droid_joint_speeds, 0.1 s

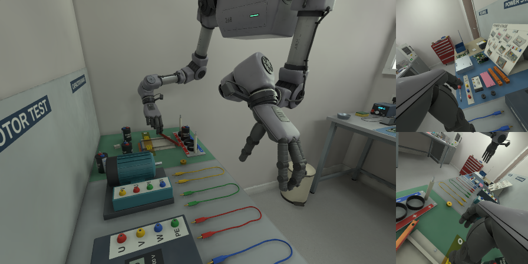R joints -14 29 101 65 -78 -82, 300 -317 130, -1 1 -100, 14 99 1, 61, tips 15 9 124, 24 84 125, 5 84 125, -11 40 66, -27 37 59. L joints -12 -7 117 -42 -88 81, 356 349 275, 20 0 -98, -9 -100 -1, 96, tips 15 12 123, 26 -105 124, 5 -106 125, -16 -106 122, -40 -102 103. Torso joints 752. Base. Camera 671 532 499, -56 -74 -39, -80 60 2

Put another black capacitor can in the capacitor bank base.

[0.34, -0.31, -0.18, -0.39, 0.29, -0.07, 0.37, 0.000, 0.000, 0.000, 0.000, 0.000, 0.000, 0.000, 0.000, 0.000, 0.000, 0.000, 0.000, 0.000, 0.000, 0.000, 0.00, 0.01, 0.00, 0.00, 0.00, 0.00, 0.00, 0.000, 0.000, 0.000, 0.000, 0.000, 0.000, 0.000, 0.000, 0.000, 0.000, 0.000, 0.000, 0.000, 0.000, 0.000, 0.000, 0.000, 0.000, 0.00]
